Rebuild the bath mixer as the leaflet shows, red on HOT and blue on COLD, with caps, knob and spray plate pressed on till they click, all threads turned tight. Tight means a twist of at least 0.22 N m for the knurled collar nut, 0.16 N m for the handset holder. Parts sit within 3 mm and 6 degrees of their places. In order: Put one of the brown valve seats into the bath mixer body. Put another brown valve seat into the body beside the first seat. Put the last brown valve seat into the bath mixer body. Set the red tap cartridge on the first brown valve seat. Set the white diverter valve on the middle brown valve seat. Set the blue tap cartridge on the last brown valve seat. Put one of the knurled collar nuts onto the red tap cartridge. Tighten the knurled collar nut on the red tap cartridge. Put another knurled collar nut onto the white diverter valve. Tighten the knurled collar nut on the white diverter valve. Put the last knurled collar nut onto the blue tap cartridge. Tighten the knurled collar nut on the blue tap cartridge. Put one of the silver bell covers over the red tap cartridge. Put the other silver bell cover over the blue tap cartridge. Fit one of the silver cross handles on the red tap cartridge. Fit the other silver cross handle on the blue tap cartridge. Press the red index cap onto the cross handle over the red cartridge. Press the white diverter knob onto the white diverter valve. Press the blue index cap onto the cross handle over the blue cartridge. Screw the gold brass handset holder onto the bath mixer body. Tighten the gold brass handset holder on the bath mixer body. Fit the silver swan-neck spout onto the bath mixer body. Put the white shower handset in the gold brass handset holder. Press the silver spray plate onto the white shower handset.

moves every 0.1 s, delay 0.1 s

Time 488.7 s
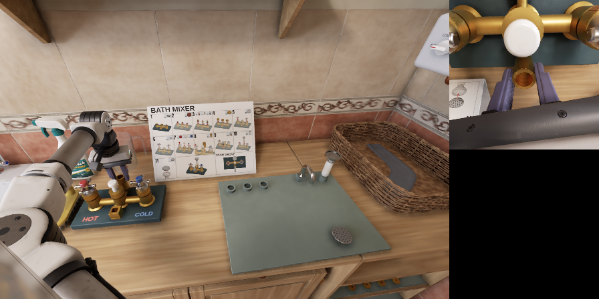C537 R409626372500600500405500470028e427568284 E528537

R500500500500543500500
R500500500500555500500
R500500500499556500500
R500500500499556500500
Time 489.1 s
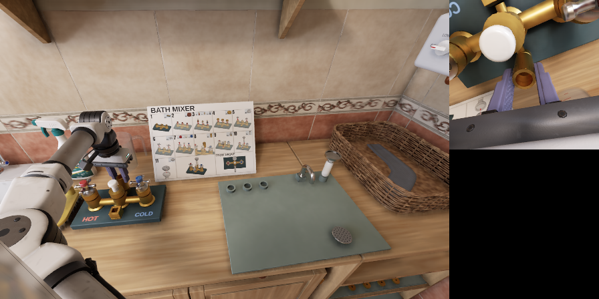C537 R409626372500600500403500525028e427569284 E528537

R500500500500556500500
R500500500500556500500
R500500500500556500500
R500500500500556500500
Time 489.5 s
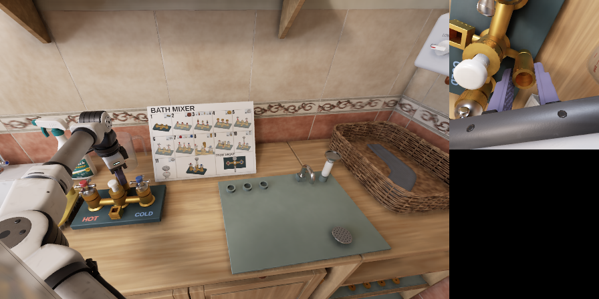C537 R409626372500600500449500586028e427570284 E528537

R500500500499556500500
R500500500499556500500
R500500500500556500500
R500500500500556500500
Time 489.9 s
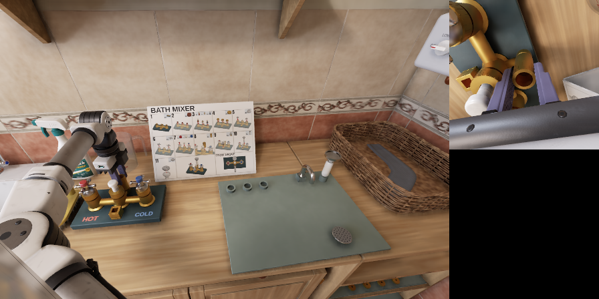C537 R409626372500600500532500595028e427570284 E528537

R500500500499556500500
R500500500500556500500
R500500500500553500510
R500500500500535501507
